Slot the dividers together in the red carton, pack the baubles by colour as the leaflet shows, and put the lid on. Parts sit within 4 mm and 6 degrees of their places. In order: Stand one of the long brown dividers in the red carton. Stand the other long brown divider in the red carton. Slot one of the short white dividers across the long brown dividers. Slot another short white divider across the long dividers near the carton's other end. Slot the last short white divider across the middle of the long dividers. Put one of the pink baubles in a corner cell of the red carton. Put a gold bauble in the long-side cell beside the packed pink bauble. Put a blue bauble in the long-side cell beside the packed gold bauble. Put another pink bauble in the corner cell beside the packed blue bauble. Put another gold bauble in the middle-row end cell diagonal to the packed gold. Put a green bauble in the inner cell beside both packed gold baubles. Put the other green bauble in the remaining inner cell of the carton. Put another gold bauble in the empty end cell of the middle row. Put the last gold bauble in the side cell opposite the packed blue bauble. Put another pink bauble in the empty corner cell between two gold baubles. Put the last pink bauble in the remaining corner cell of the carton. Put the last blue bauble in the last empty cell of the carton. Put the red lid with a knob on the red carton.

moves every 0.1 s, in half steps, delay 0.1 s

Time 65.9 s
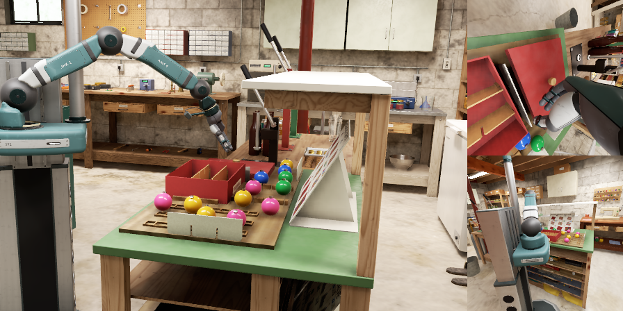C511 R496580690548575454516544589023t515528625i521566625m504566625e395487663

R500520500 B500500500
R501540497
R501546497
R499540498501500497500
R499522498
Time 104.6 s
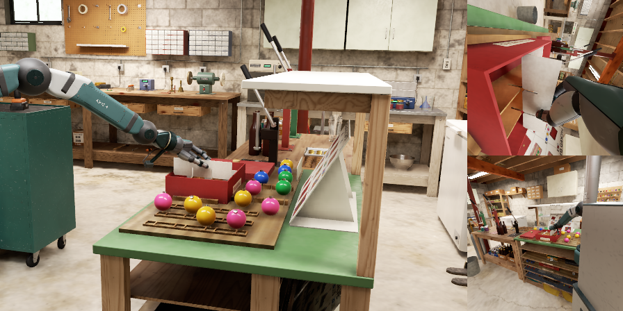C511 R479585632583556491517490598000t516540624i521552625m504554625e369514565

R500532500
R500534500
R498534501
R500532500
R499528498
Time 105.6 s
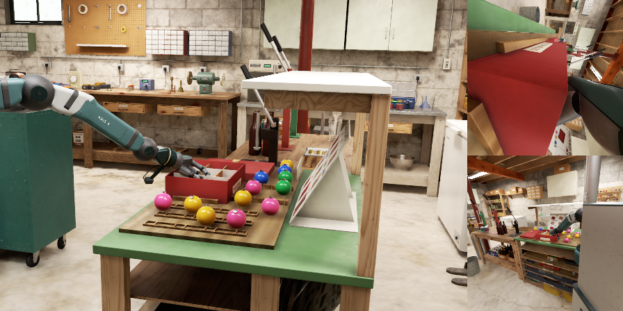C511 R479598632583556491517491598000t516540624i521552625m504554625e370523565

Rt501510497i500492497m500497498
Rt500503499i500497499m500499499
Rt500499500i500501500m500501500
Rt500497500i500503500m500503500
Rt500495500i500505500m500505500
Rt500487500i500514500m500512500
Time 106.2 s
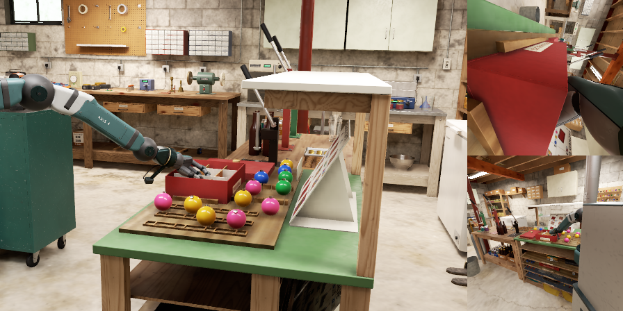C511 R479598632583556491517491598004t515537624i521555625m504557625e370523565

Rt500489500i500512500
hold
hold
hold
hold
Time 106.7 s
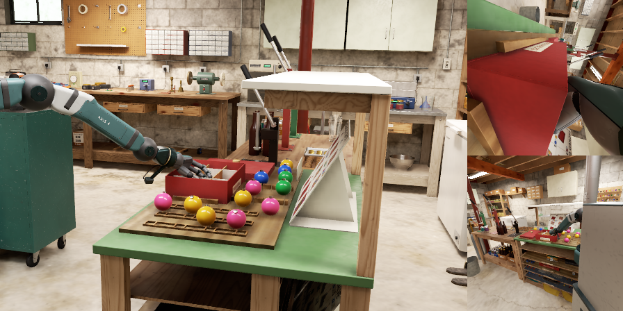C511 R479598632583556491517491598026t515526624i521567625m504567625e370523565

hold
R500496500
R500482500
R498464501
R497454499
R499456498
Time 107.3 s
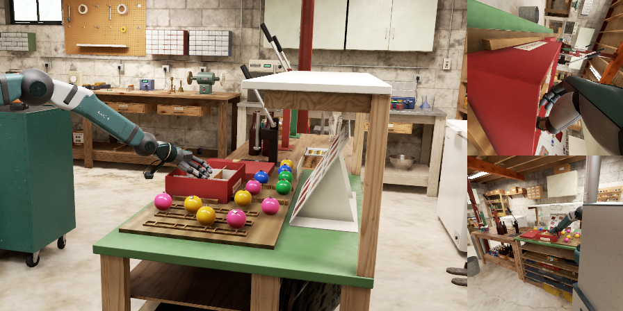C511 R479591632583556491517490598027t515526624i521567625m504567625e369518565

R502472499
hold
hold
R499500498
hold
hold
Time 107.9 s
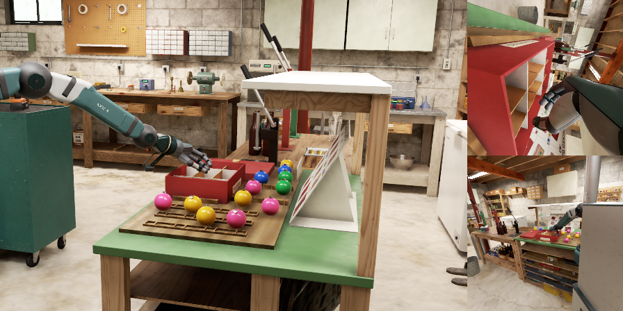C511 R479588632583556491517491598027t515526624i521567625m504567625e369515565

hold
R500490496504502502500
R498480489509506507500
R498478480516510511500
R498482473521514516500
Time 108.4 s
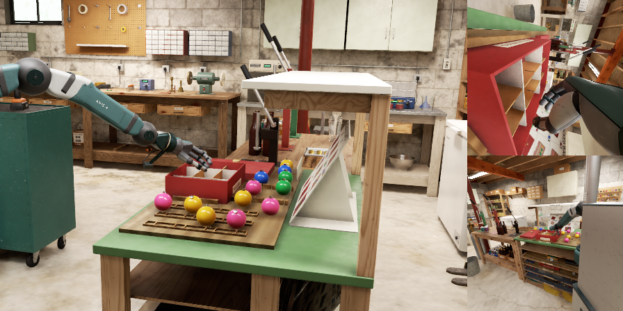C511 R479585630579560491523485596027t515526624i521567625m504567625e369511564

R499486470524516516500
R496490470525518518500
R495492468526518520500
R497492467525518518500
R498494466525518518500
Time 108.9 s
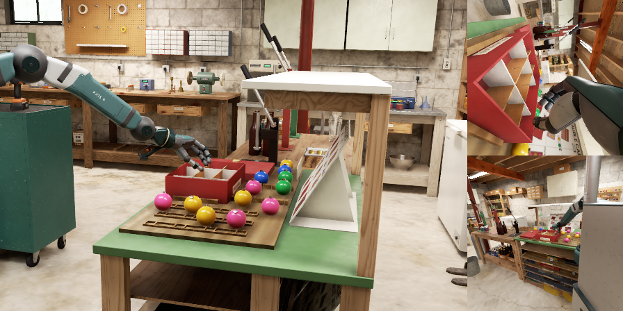C511 R478583622567574494542469585027t515526624i521567625m504567625e369504559

R498494466525518518500
R497496467525518518500
R497496467525520515500
R497498467525520515500
R498498466525520515500
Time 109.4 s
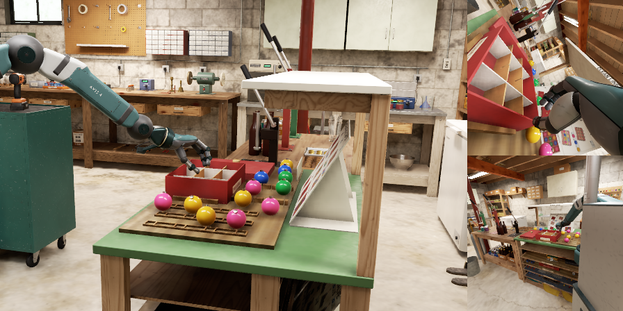C511 R476582613553585503562459567027t515526624i521567625m504567625e369498555

R498498466525520515500
R497498467525520515500
R497496467525520515500
R496498465525520515500
R496500465525520515500
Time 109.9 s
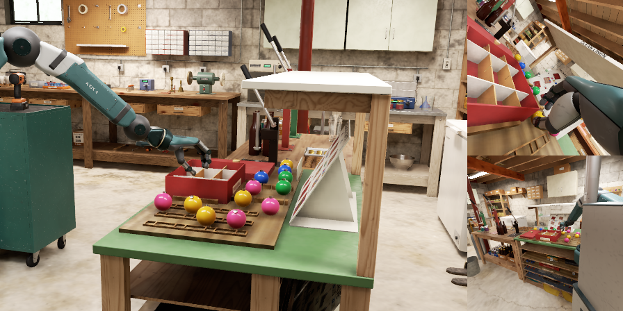C511 R475582605542589516579455543027t515526624i521567625m504567625e369494551

R497498467524520514500
R498498466526520512500
R496500465526520512500
R496500465526520512500
R496498465526520512500
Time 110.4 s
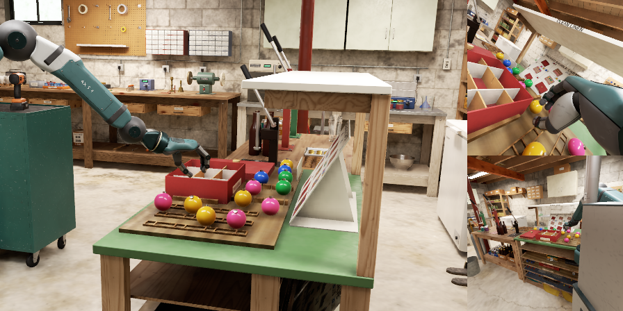C511 R474581596535588531590459516027t515526624i521567625m504567625e368490546

R496500465526520512500
R496500465526520512500
R496500465526520512500
R494500466526520512500
R495500468526520512500
